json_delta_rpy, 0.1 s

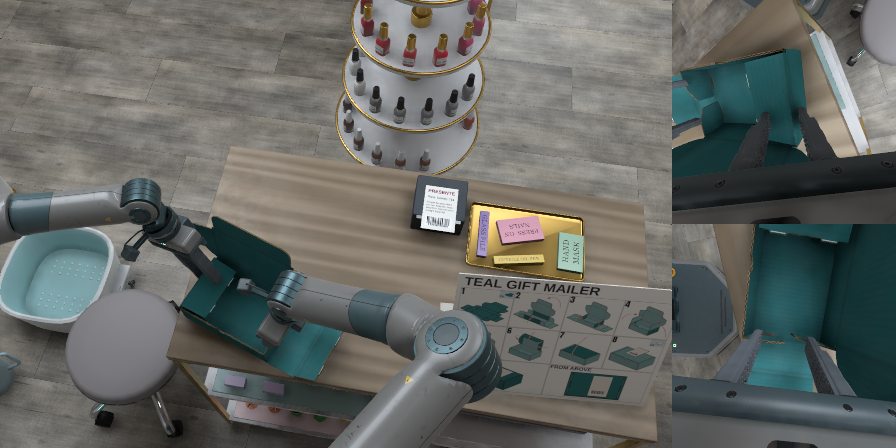R 524 -56 74, 2 22 -98, 100 -10 0, 65. L 572 138 72, -4 -38 -93, 9 92 -38, 42. Base. Camera 192 -352 1339, 42 20 -88, 40 -92 -1

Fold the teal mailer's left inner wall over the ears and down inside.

{"left": {"position": {"x": -0.2, "y": 0.1, "z": -5.9}, "rotation": {"roll": 4.6, "pitch": 0.0, "yaw": 0.0}, "grip": 0.27}}
